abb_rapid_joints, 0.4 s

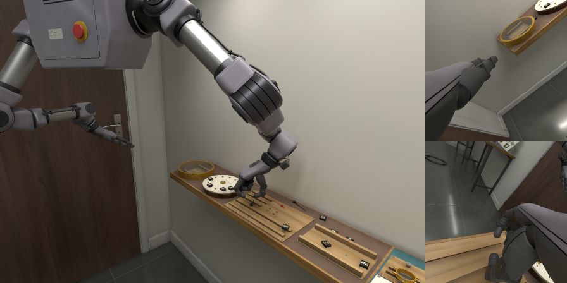R joints -26 49 95 84 -83 -111, 176 -436 50, -7 1 -100, -29 96 3, 16, tips 15 25 109, 23 67 110, 5 44 74, -11 40 66, -27 38 59. L joints -40 10 131 27 -58 -33, 241 239 108, 0 0 -100, -82 57 -1, 29, tips 56 -104 75, 30 -143 96, 5 -153 102, -20 -145 97, -44 -123 85. Torso joints 660. Base. Camera -555 -583 466, 90 35 -28, 36 -93 0
T_ROB_R: MoveAbsJ [-26.0,48.8,95.2,84.4,-83.0,-111.2], vmax, fine, tool0;
T_ROB_R: g_MoveTo 15.7;
T_ROB_R: Set_thumb [15.1,24.8,108.6];
T_ROB_R: Set_index [22.8,67.5,109.6];
T_ROB_R: Set_middle [5.0,43.5,73.8];
T_ROB_R: Set_ring [-11.3,40.1,66.1];
T_ROB_R: Set_little [-27.1,37.9,59.4];
T_ROB_L: MoveAbsJ [-39.5,10.3,130.9,27.4,-58.4,-33.2], vmax, fine, tool0;
T_ROB_L: g_MoveTo 29.3;
T_ROB_L: Set_thumb [55.6,-103.8,74.7];
T_ROB_L: Set_index [30.3,-142.9,96.4];
T_ROB_L: Set_middle [5.0,-153.4,102.4];
T_ROB_L: Set_ring [-20.1,-144.7,97.2];
T_ROB_L: Set_little [-44.4,-122.5,85.1];
Set_torso [660.5];
Set_base [0.0,0.0,0.0];

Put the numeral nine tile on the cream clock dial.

T_ROB_R: MoveAbsJ [-27.9,51.8,86.3,75.9,-92.4,-146.4], vmax, fine, tool0;
T_ROB_R: g_MoveTo 15.8;
T_ROB_R: Set_thumb [15.1,24.2,108.5];
T_ROB_R: Set_index [23.0,67.5,109.5];
T_ROB_R: Set_ring [-11.5,40.1,66.2];
T_ROB_R: Set_little [-27.4,37.9,59.5];
T_ROB_L: MoveAbsJ [-39.5,10.4,130.9,27.3,-58.4,-33.2], vmax, fine, tool0;
T_ROB_L: g_MoveTo 28.8;
T_ROB_L: Set_thumb [55.4,-103.9,74.6];
T_ROB_L: Set_index [30.0,-142.8,96.6];
T_ROB_L: Set_middle [5.0,-152.9,102.9];
T_ROB_L: Set_ring [-20.1,-144.6,97.3];
T_ROB_L: Set_little [-44.2,-122.8,85.3];
Set_base [0.0,0.1,0.0];
